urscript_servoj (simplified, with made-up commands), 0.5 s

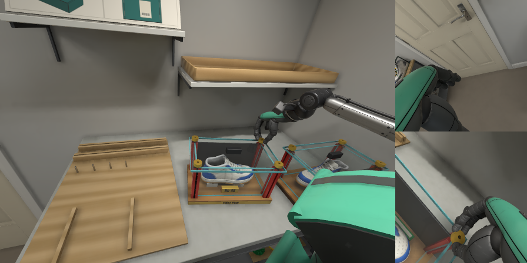R joints 94 124 -83 112 89 -56 8, 327 -595 176, 1 0 -100, 95 -32 1, 14, tips 12 32 123, 25 59 124, 7 64 125, -10 43 56, -22 42 51. L joints 93 73 -33 96 80 -108 15, 443 427 422, 0 1 -100, -100 0 0, 96, tips 15 12 123, 21 -106 124, 4 -106 125, -13 -107 122, -28 -104 102. Torso joints 239. Base. Head -42 26. Camera 127 -61 493, 61 -60 -52, -66 -75 9
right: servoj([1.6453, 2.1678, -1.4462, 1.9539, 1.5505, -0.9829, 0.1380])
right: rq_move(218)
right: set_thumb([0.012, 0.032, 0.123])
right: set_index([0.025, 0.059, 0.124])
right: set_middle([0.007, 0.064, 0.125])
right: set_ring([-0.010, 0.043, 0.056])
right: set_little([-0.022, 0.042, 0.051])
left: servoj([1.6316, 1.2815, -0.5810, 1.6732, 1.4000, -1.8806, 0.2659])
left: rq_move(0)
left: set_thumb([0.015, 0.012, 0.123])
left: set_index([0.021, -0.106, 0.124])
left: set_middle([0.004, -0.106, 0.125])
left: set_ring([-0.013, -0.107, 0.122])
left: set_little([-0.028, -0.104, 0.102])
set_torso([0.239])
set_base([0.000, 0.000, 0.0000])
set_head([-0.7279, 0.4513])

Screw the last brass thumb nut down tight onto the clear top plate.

right: servoj([1.6435, 2.1651, -1.4452, 1.9527, 1.5469, -0.9842, 0.1452])
right: rq_move(201)
right: set_thumb([0.013, 0.029, 0.124])
right: set_index([0.025, 0.063, 0.124])
right: set_middle([0.007, 0.066, 0.125])
set_base([0.000, 0.000, 0.0003])
